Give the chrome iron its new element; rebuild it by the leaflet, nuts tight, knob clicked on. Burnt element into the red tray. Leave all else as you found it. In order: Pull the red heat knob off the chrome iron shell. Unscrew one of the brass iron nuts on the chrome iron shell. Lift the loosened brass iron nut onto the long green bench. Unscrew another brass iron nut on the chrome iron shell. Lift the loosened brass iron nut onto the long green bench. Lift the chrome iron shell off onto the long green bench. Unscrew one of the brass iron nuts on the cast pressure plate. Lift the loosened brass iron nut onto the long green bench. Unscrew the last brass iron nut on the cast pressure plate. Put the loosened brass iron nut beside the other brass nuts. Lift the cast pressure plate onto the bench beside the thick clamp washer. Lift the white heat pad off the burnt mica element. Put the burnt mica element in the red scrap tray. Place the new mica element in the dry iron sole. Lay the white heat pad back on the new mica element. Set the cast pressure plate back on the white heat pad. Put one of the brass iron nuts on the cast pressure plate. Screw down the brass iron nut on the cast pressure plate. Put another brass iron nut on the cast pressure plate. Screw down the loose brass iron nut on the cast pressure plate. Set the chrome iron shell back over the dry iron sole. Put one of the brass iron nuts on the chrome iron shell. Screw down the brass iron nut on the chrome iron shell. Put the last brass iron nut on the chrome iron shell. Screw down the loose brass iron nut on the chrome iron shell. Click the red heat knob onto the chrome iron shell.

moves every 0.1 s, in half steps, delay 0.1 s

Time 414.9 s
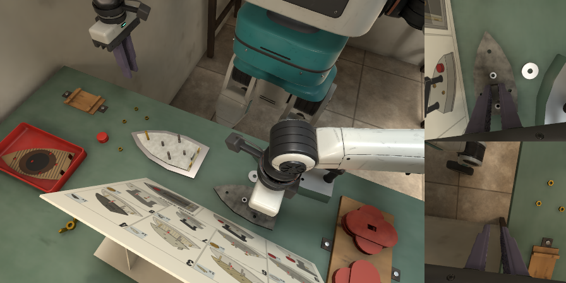C558 R444632390500600500460500408020e432558464 L531640295500600500539500592014e604557290

L464444524
L436442543
L413452560
L397460572
L391464575
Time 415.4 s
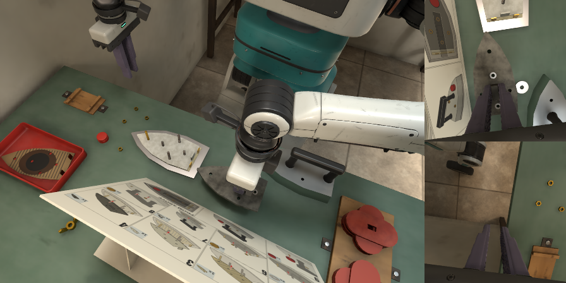C558 R444632390500600500460500408020e432558463 L518628304501600500539500592014e591551292

L388472578e389488545
R500500500 L390482577e388490557
L399488571
L415494559
L443510537
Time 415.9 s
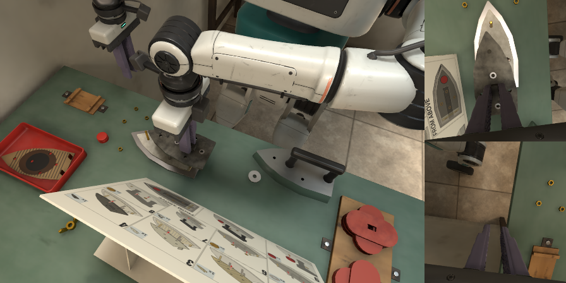C558 R444632390500600500460500408020e432558463 L488622325501600500539499592014e560549305

L469526519
L489520505
hold
hold
hold
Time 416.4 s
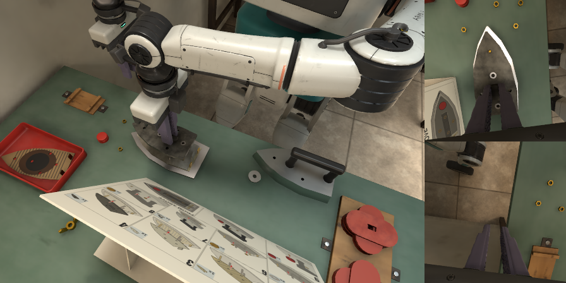C558 R444632390500600500460500408020e432558463 L479626330500600500539500592014e552552312

L500500500502502500500
L500504500504502499500
L500508502
L500510500
L502512500
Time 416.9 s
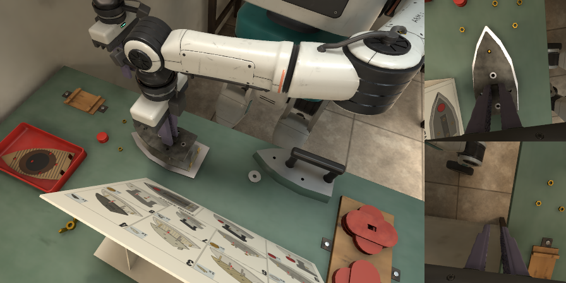C558 R444632390500600500460500408020e432558463 L479627330501600502540498592014e552553312

L500510500
L500504500
hold
hold
hold
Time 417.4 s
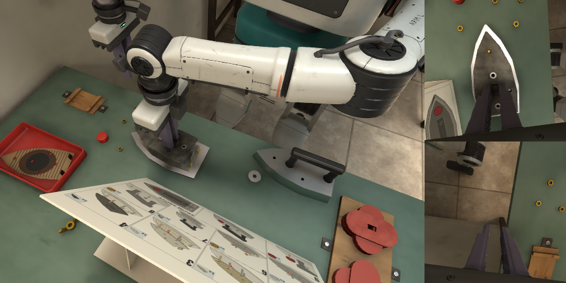C558 R444632390500600500460500408020e432558464 L479630330501600502540498592014e552555312

L500508500
L500520500
L500524500
L500518500
L500512500
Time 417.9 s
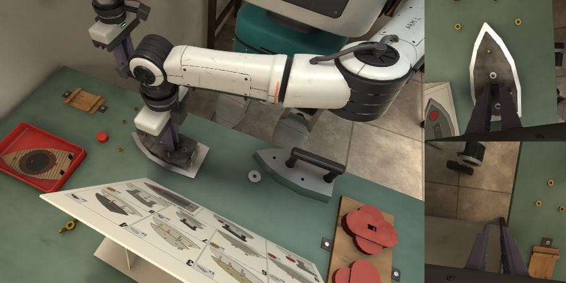C558 R444632390500600500460500408020e432558463 L479635330501600502540498592014e551557312

L500512500500500500510
L500508500500500500507
hold
hold
hold
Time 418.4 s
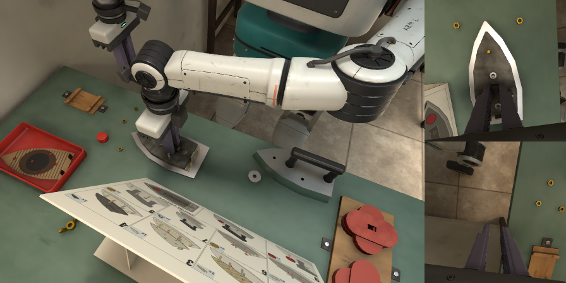C558 R444632390500600500460500408020e432558463 L479637330501600501540499592023e551558312

hold
hold
hold
L500472500
L504444499500500500525
L520438496
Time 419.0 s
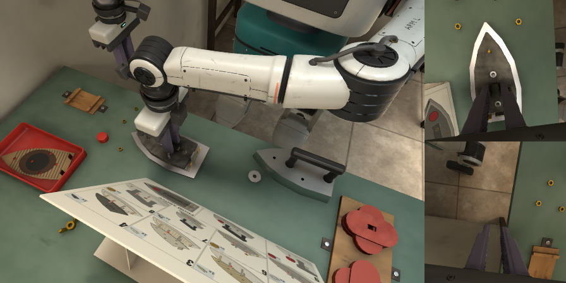C558 R444632390500600500460500408020e432558463 L479633330501600502540498592021e551557312

R501500496 L543446491
R506504472 L578462483
R513510446 L607476477500500500500
R519514416e467464397 L625482471500498500500
R523518399e470464373 L635480471
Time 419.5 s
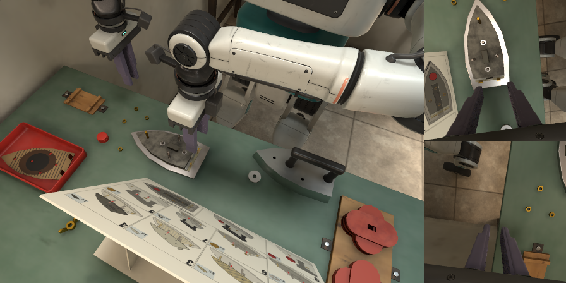C558 R446634381501600500460501408020e429556456 L499621326499600501540500592046e566549301

R519514410 L639480472
R517512437 L639480470500500498500
R508504470 L639482472e638488486
R502500491 L639484472e643494500
L635492471e644502514
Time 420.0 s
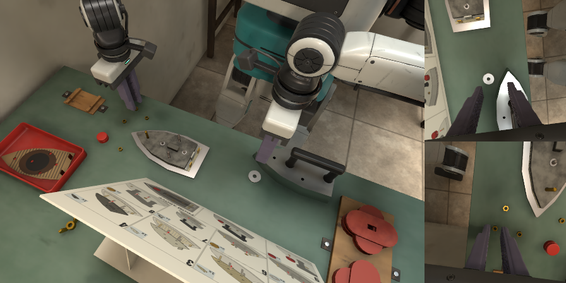C558 R450637364500600501460501408020e424550432 L537616318498600500539501592046e604545291

R500500500 L627500472
L600504480
L566502486
L533502493
hold
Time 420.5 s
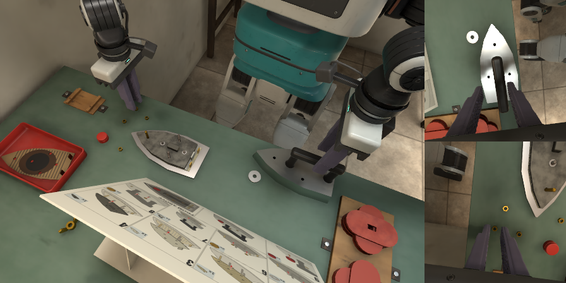C558 R450637364500600500460500408020e424550432 L563616312499600500539500592046e636548297

L502502500500500498500
hold
R500500500500502500500 L500500500
R500502500500510500500
R500502500500518500500
R500502500500522500500
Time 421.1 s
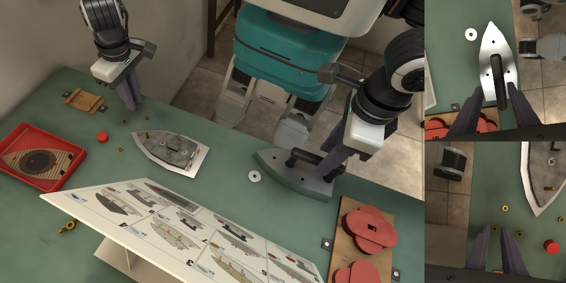C558 R450637364500600500457500410020e424550432 L563616312500600500539500592046e637548298

R500504500500524500500
R498504500500524500500
R498504500500524500500
R500504500500522500500
R500508500500518500500
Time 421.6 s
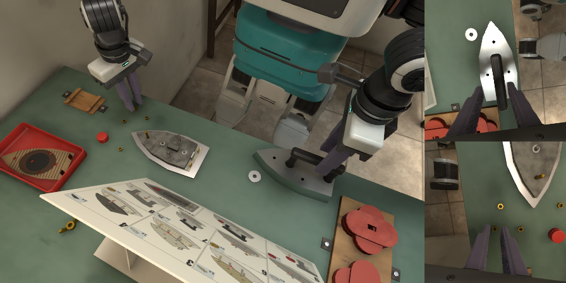C558 R450638364500600500438500421020e424551432 L563616312500600500539500592046e637548298

R500518500500510500500
R500526502
R500518500
hold
hold
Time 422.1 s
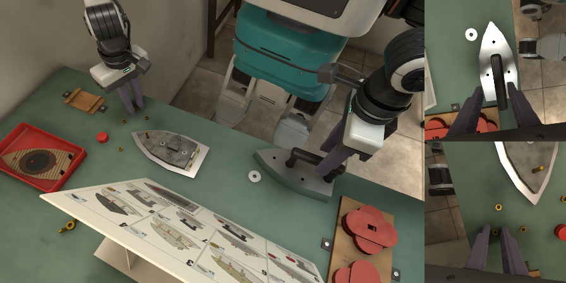C558 R450642364500600500432500427020e424553431 L563616312500600500539500592046e637548298

R500500500500500500480
Re500492500
hold
R502500500
hold
hold
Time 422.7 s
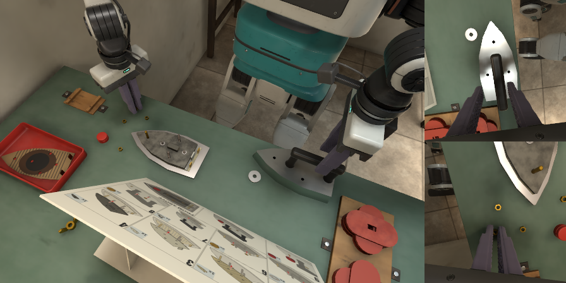C558 R450642364500600500432500427009e424552431 L563616312500600500539500592046e637548298

hold
R500496500
R502490500
R510472490500494500500
R524456476500486500500
R544460456500474500500
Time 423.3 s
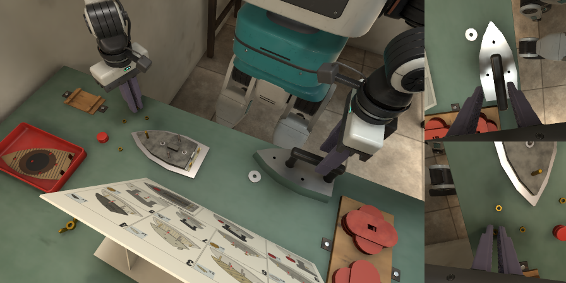C558 R451639363500600500433500426009e424551431 L563616312500600500539500592046e637548298

R562472437500462500500
R576476424500454500500
R583476419500450500500e527478390
R583474419498450500500e536476394
R581476419498452498500e542484403
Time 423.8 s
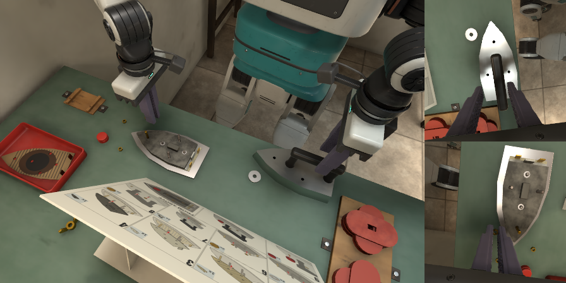C558 R468631346500600501464501407009e428545407 L563616312500600500539500592046e637548298

R573490429500458498500
R561508440500464498500
R542524458498474498500
R527534474498484500500
R512524487498492500500
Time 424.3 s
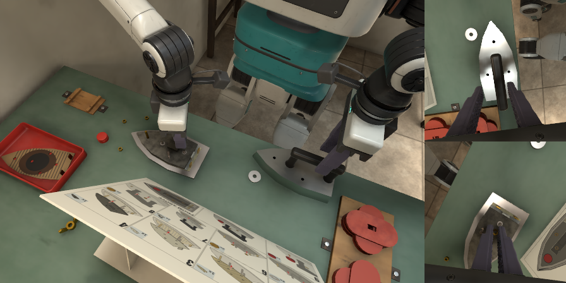C558 R486630329500600501500501400009e440545384 L563616312500600500539500592046e637548298

R503510495
hold
hold
R497500503
R495504503
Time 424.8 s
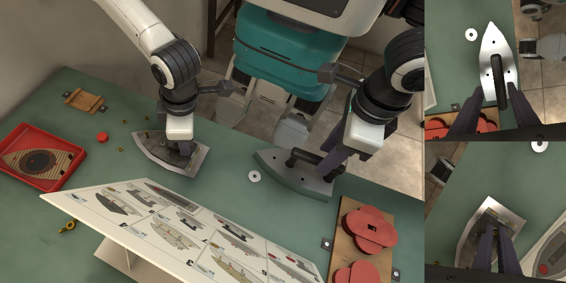C558 R488633327500600500504500400009e441547382 L563616312500600500539500592046e637548298

R496510501
R498516500
hold
hold
hold
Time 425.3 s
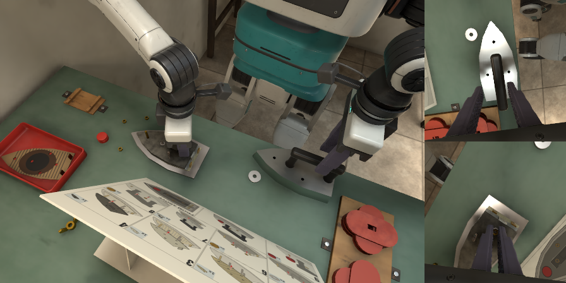C558 R487636327500600500504500400009e440548383 L563616312500600500539500592046e637548298

R500500500500550500500
R500500500500600500500e502490500
R500500498500616500500
R500500498500608500510
R500500498500568500506
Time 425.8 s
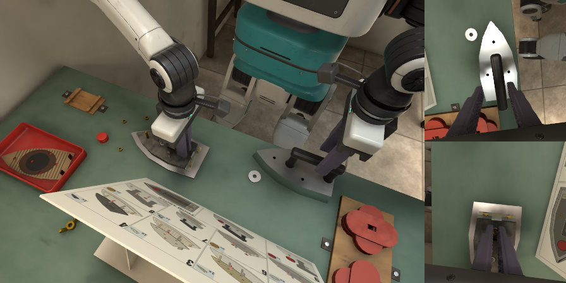C558 R487636327500600500447500415009e441547382 L563616312500600500539500592046e637548298

hold
hold
hold
hold
hold
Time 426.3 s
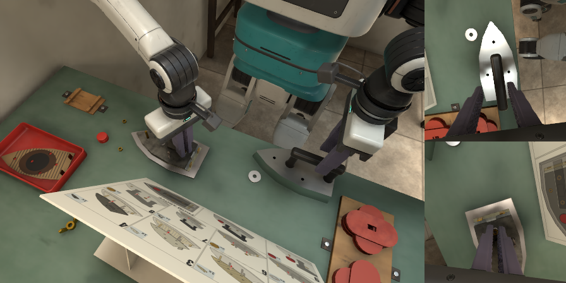C558 R487636327500600500425500434009e441547382 L563616312500600500539500592046e637548298

hold
R500500502500492500500
R500500502500452500500
R500500502500408500500
R500500502500386500500e500500500
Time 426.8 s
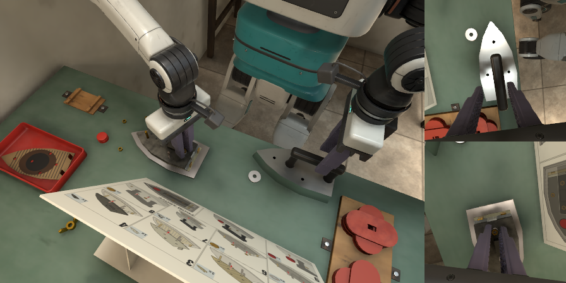C558 R487636327500600500436500423015e441547382 L563616312500600500539500592046e637548298

R500500502500390500492
R500500500500432500500
hold
R500500500500498500500
hold
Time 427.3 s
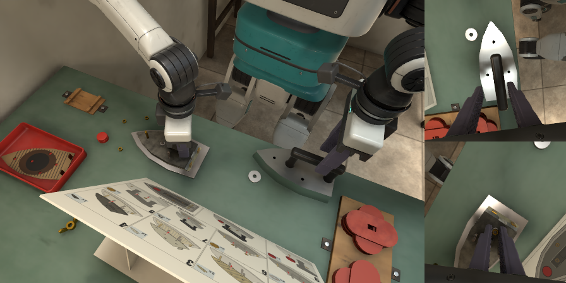C558 R487636327500600500503500400010e440548383 L563616312500600500539500592046e637548298

hold
R500500500500508500497
R500500500500548500497
R500500500500594500497
R500500498500614500497
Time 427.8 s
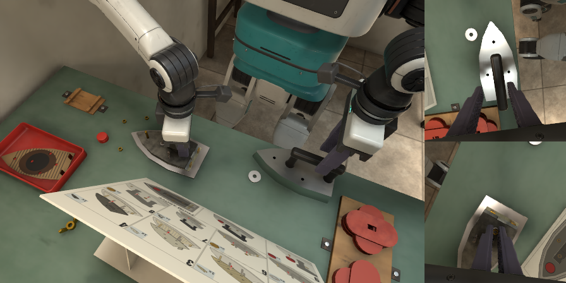C558 R487636327500600500488500401009e440548383 L563616312500600500539500592046e637548298

R500500498500608500506e503492497
R500500498500566500500
R500500498500514500500
R500500498498454500500
R502500500498408500500
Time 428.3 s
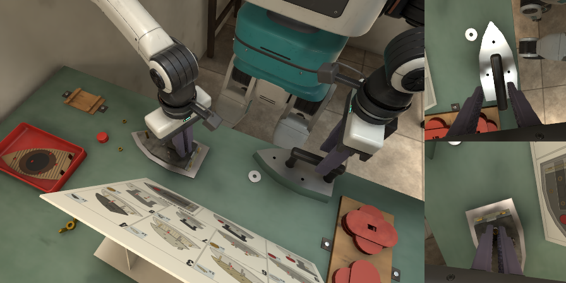C558 R487636327500600500426500432009e441547382 L563616312500600500539500592046e637548298

R500500502500388500500
R500500502500392500492e500502500
R500502502500432500500
R500500500500476500500
R500500500
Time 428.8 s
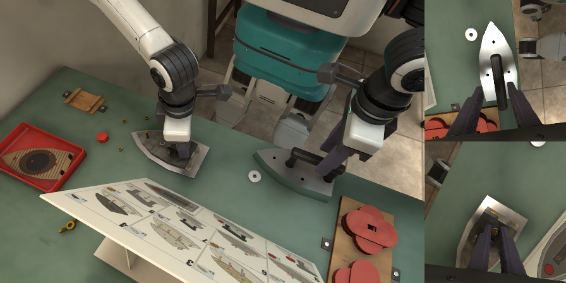C558 R487636327500600500502500400010e440548383 L563616312500600500539500592046e637548298

R500500500500508500500
R500500500500550500496
R500500498500594500500
R500500498500614500500
R500500498500608500510e503490497
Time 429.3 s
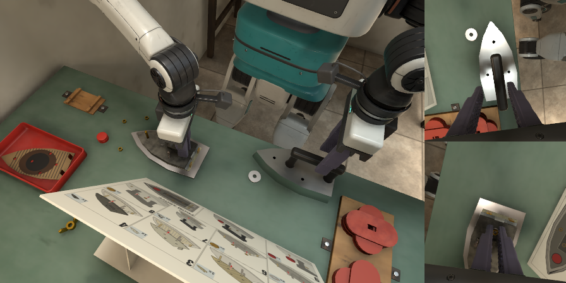C558 R487636327500600500467500405010e441548383 L563616312500600500539500592046e637548298

R500500498500566500506
R500500500500514500500
R500500500500454500500
R500500502500408500500
R500500502500388500500
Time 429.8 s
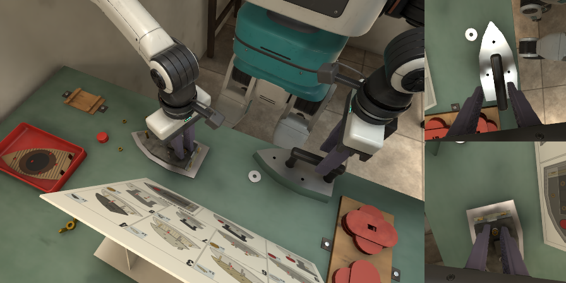C558 R487636327500600500436500423020e441547382 L563616312500600500539500592046e637548298

R500500502500392500492e500502500
R500500500500432500500
R500500500500476500500
hold
R500500500500508500500
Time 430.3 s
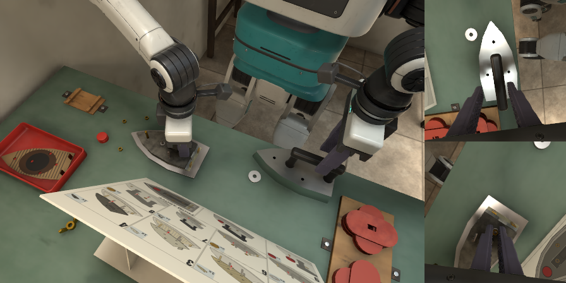C558 R487636327500600500504500400010e441548383 L563616312500600500539500592046e637548298

R500500500500550500490
R500500498500594500500
R500500498500612500500
R500500498500608500510e502490500
R500500498500568500505
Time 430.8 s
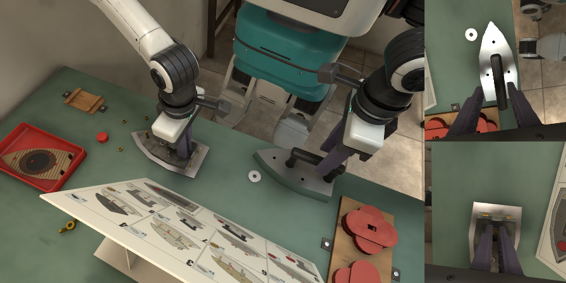C558 R487636327500600500448500415010e441548382 L563616312500600500539500592046e637548298

R500500498500514500500
R500500500498454500500
R500500500498406500500
R500500502500386500500
R500500502500392500492
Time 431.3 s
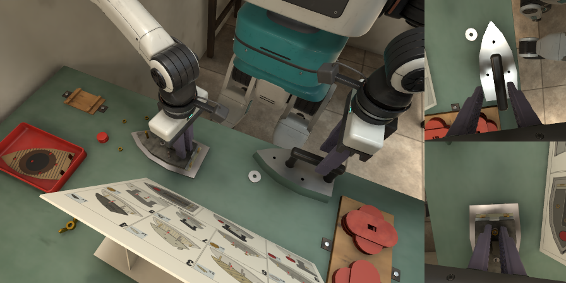C558 R487636327500600499453499412015e441547382 L563616312500600500539500592046e637548298

R500502500500434500500
R500502500502476500500
hold
R500502500500508500497e503492497
R500502500500550500497
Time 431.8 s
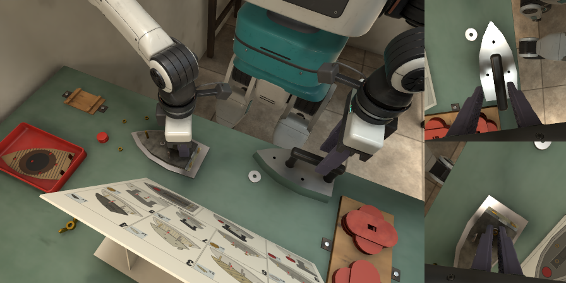C558 R487636327500600500504500400009e440549383 L563616312500600500539500592046e637548298

R500502498500596500497
R500502498500614500497
R500502498500608500506
R500502498500568500500
hold
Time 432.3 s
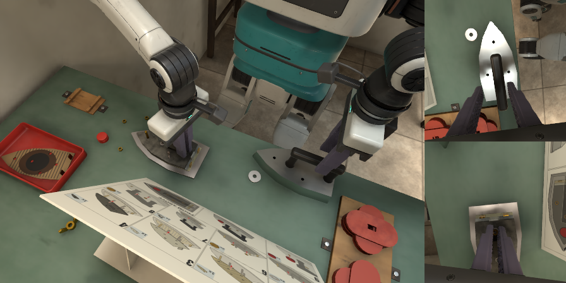C558 R487636327500600500432500427009e441547382 L563616313500600500539500592046e637548298

R500500500
hold
hold
hold
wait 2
R500500500500452500500e498496502
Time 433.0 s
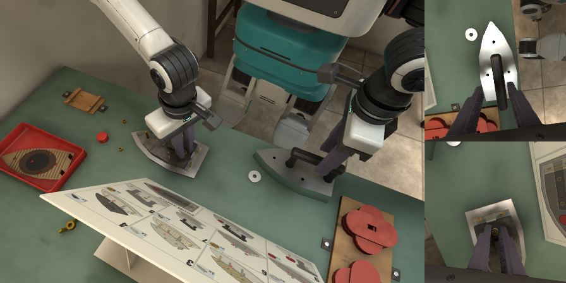C558 R487636327500600500425500434015e441547382 L563616312500600500539500592046e637548298

R500502502500402500500
R500502502500386500500
R500500502500392500492
R500500500500432500500
R500500500
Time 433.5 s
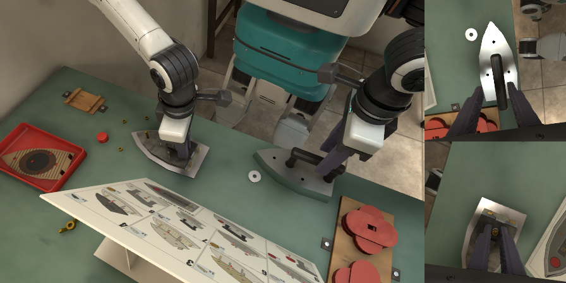C558 R487636327500600500493500400015e440549383 L563616312500600500539500592046e637548298

hold
R500500500500500500500
hold
R500500500500508500500
R500500500500550500497e503492497
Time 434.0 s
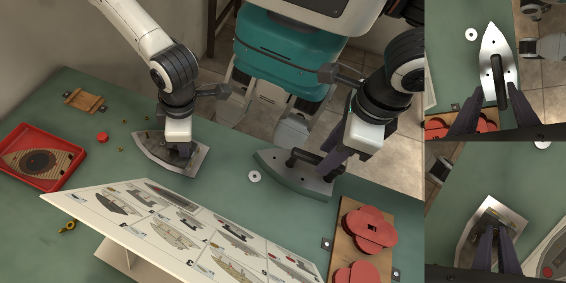C558 R487636327500600500504500400009e440549383 L563616312500600500539500592046e637548298

R500500498500594500497
R500500498500612500497
R500500498500608500506
R500500498500568500500
R500500498500514500500
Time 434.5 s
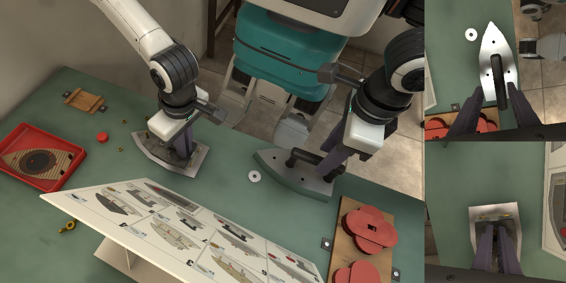C558 R487636327500600500432500427009e441548382 L563616312500600500539500592046e637548298

R500500502500454500500e503496497
R500500502500408500500
R500500502500386500500
R500500502500392500492
R500500502500432500500
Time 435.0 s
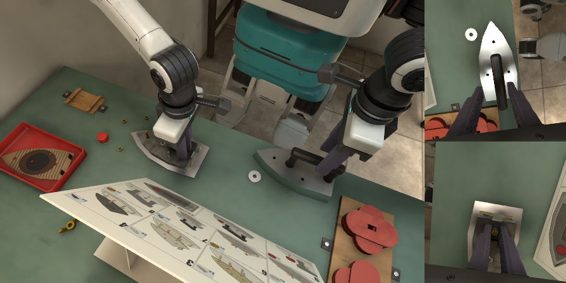C558 R487636327500600500474500404015e441548382 L563616312500600500539500592046e637548298

R500500500
hold
R500500500500500500500
hold
R500500500500508500500
